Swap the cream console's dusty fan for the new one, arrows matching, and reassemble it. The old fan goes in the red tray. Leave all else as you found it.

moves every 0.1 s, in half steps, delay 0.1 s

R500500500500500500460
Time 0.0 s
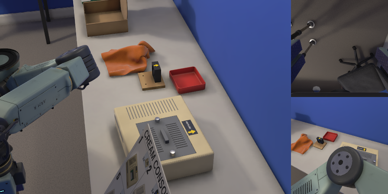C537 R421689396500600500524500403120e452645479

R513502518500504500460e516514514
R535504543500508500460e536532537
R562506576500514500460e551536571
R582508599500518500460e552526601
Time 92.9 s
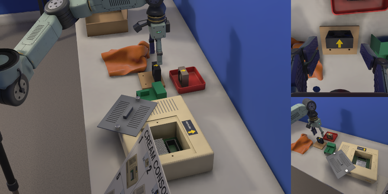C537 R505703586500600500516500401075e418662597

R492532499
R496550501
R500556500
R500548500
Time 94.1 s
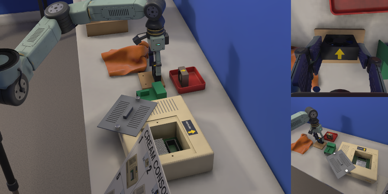C537 R504716586500600500519500402060e416668600

hold
hold
hold
R500496500
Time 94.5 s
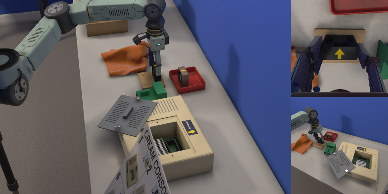C537 R504716586500600500519500402059e416668600

R500476500
R500456500
R500448500
R500458500
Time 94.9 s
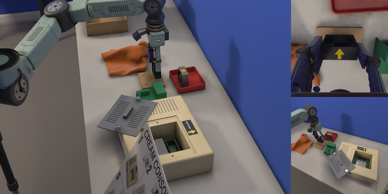C537 R504709586500600500519500402059e416664599

R500476500
hold
hold
hold
R503480469
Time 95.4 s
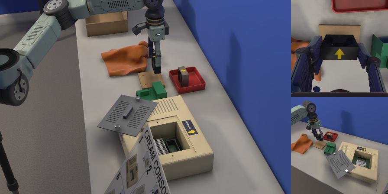C537 R504706586500600500519500402059e417663598

R506460434
R513448395500498500500e530460471
R515452372500496500500
R517458360
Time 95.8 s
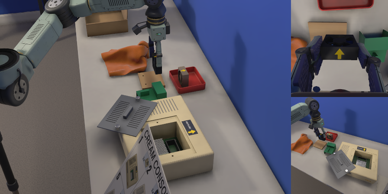C537 R506698571500600500520500402059e422656593

R516464352498498500500
R517472356498496500500
R517480356
R517486356500498500500
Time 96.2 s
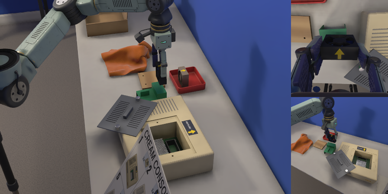C537 R509691541500600500522501402059e434651583

R518492350500496500500
R518502352e563484424
R518508352498496498500e561488420
R517516358
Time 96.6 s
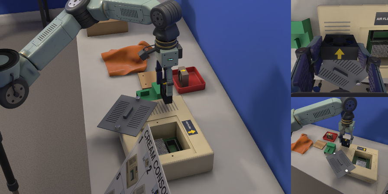C537 R512690510499600501524501403059e448648566

R516520362498498498500
R512520393
R507516428500498498500
R505508465
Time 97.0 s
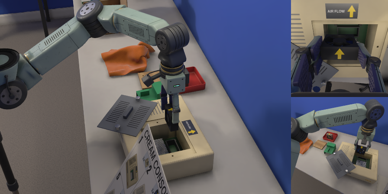C537 R515694485500600501526501403059e457649551

hold
hold
hold
R500520502498500498500
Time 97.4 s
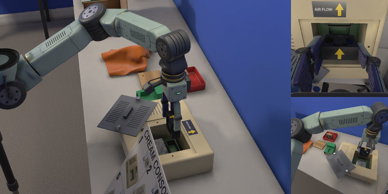C537 R515695482500600500526500404059e458649550

R498542502497500494500e503526522
R498556502499500492500e504542530
R496552501499500490500e502536528
R496542499499500490500e498524525
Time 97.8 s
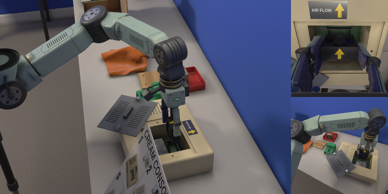C537 R515703482505600499526498404059e458655555

R496532501497500492500
R498520500497500496500
R500514502
R498508502
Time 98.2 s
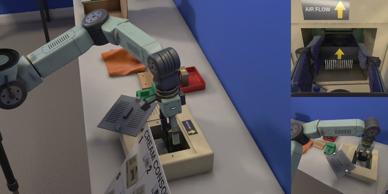C537 R514709482509600498526495404059e458658558

R494504503
R498502502503500506500
R504502499504500512500
R506508499504500516500
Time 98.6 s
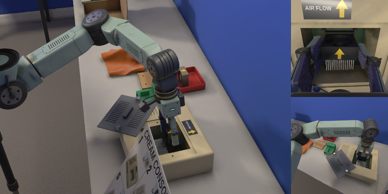C537 R514710483507600498526497404059e459658557

R506510499502500512500
hold
R500502500500500502500
hold
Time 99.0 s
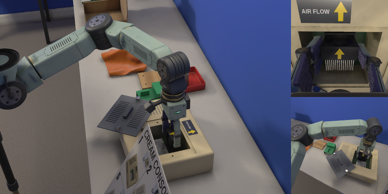C537 R515712482500600499527500404059e460660554

hold
R500510500
R502520500
R502524500
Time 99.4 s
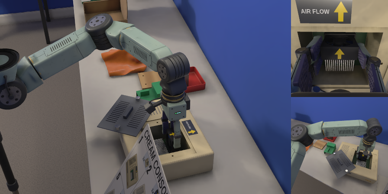C537 R515714482500600500527500404059e461661555

R500516500
R500508500
R500502500
hold
hold
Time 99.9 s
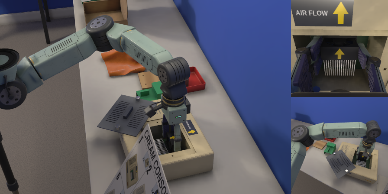C537 R515716482500600500527500404059e461662555

R500502500500500500515
hold
hold
hold
hold
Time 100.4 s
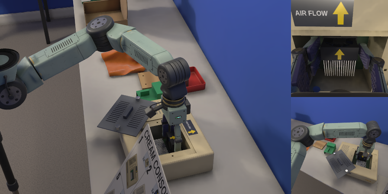C537 R515716482500600500527500404074e461662555

hold
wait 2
R500458500
R497418507500500500460
R484406543500500500460
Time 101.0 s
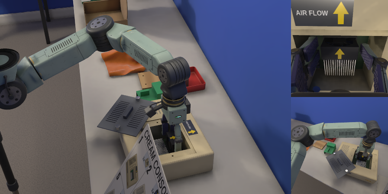C537 R515711483500600500527500404074e460658554

R471430587500500500460
R460456623500500500462
R453476634
R451490643
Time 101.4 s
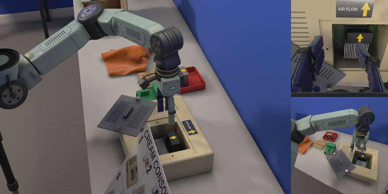C537 R509698501501600500526499404048e448654570

R451498645
R450502641e408508585
R450504641
R453514632
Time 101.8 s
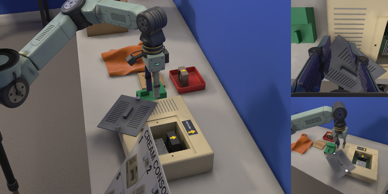C537 R499697530501600500526499404031e429656589

R460532613
R476548570
R490552526
R500538502
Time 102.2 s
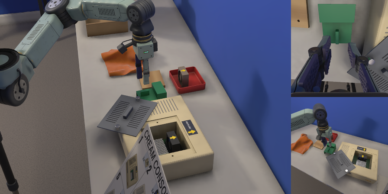C537 R493704549500600499526499404031e418662597

hold
hold
hold
R500522498
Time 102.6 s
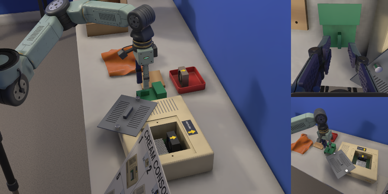C537 R493707549500600500527500404031e419663597

R500544498
R498554500
R500544500
R500528500
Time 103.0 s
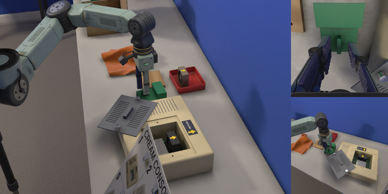C537 R493715549500600500527500404031e419668599

R500510500
hold
R500498500500500500469
R500500500
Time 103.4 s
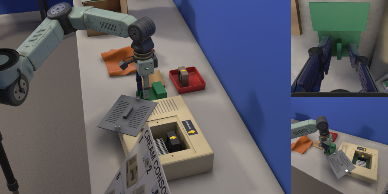C537 R493717549500600500527500404031e419668599

hold
hold
hold
hold
